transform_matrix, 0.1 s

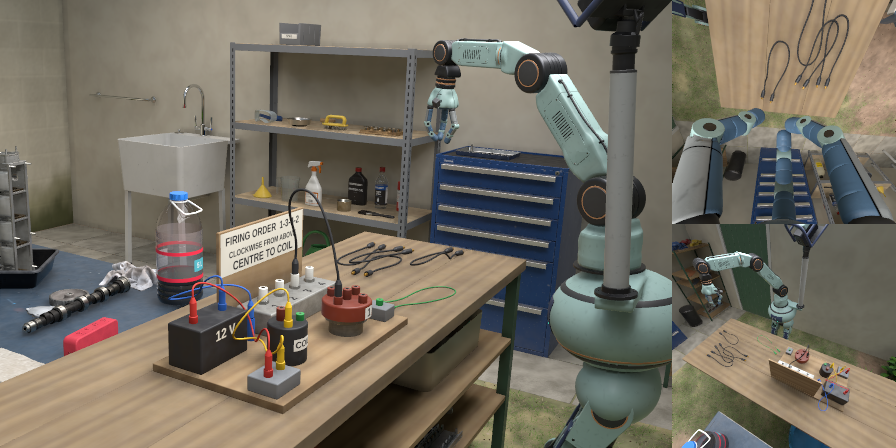R 542 -262 1238, 8 -6 -99, 92 -37 10, 20, tips 0 -33 147, 9 5 147, -9 5 147. Base. Camera -277 1820 1491, 48 -85 -24, -87 -50 3
matrix: 0.374 0.924 0.080 0.542 0.927 -0.370 -0.064 -0.262 -0.029 0.098 -0.995 1.238; gripper: 0.020; thumb: 0.000 -0.033 0.147; index: 0.009 0.005 0.147; middle: -0.009 0.005 0.147
base: 0.000 0.000 0.000

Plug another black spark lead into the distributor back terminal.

matrix: 0.374 0.924 0.080 0.548 0.927 -0.370 -0.064 -0.262 -0.029 0.098 -0.995 1.226; index: 0.008 0.005 0.147
